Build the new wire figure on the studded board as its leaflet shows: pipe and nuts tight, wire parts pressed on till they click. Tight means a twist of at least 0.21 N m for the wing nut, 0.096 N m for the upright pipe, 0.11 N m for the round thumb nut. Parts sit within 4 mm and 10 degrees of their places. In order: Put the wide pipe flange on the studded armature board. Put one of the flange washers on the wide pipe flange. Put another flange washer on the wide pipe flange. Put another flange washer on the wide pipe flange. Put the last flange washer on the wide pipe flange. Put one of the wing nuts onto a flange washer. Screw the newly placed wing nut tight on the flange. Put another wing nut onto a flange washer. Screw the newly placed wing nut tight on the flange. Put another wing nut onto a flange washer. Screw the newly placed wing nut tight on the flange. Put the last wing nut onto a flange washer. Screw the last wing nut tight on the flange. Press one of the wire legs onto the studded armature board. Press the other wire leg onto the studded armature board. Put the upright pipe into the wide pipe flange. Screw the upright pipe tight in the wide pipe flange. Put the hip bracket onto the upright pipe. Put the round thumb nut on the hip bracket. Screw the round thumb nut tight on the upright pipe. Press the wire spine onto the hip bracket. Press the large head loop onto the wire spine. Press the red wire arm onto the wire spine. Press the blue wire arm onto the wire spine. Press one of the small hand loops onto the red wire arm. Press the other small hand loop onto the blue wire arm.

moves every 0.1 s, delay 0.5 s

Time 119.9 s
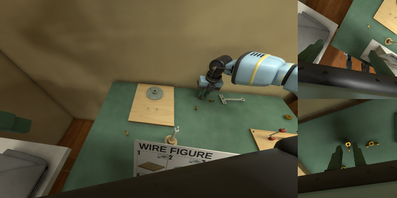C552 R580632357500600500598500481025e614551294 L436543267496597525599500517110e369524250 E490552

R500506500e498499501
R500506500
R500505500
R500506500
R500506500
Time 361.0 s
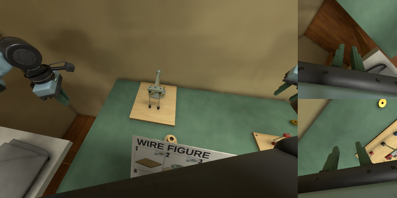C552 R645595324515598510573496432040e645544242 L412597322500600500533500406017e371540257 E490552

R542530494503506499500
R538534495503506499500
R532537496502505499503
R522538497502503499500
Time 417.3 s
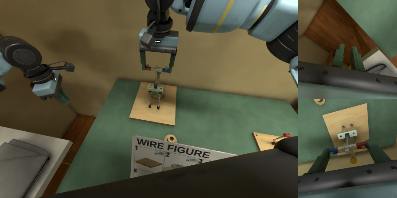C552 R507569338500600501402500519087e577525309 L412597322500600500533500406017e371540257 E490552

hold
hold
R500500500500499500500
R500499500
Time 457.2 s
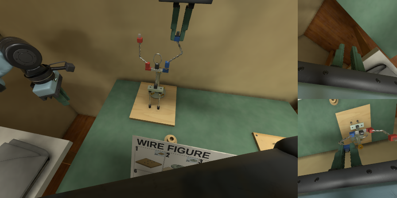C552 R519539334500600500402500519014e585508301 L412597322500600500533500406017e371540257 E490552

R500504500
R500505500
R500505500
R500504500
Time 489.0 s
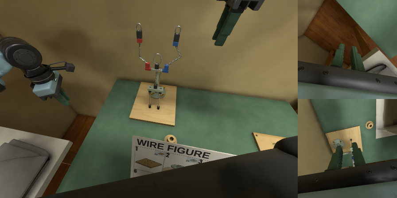C552 R549541329499600500481500402024e608514292 L412597322500600500533500406017e371540257 E490552

hold
hold
hold
hold
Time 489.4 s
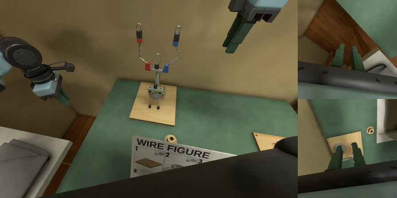C552 R556544328499600500481500402024e615518288 L412597322500600500533500406017e371540257 E490552

hold
hold
hold
hold
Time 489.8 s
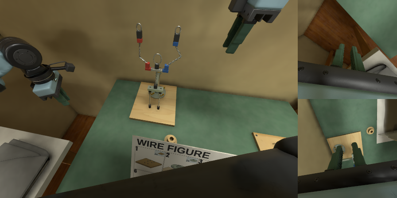C552 R556544328499600500481500402024e615519288 L412597322500600500533500406017e371540257 E490552

hold
hold
hold
hold
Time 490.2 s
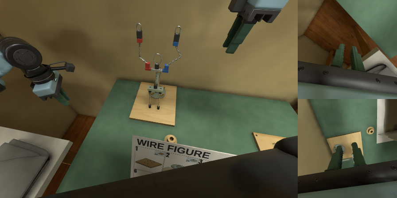C552 R556544328499600500481500402024e615519288 L412597322500600500533500406017e371540257 E490552

done
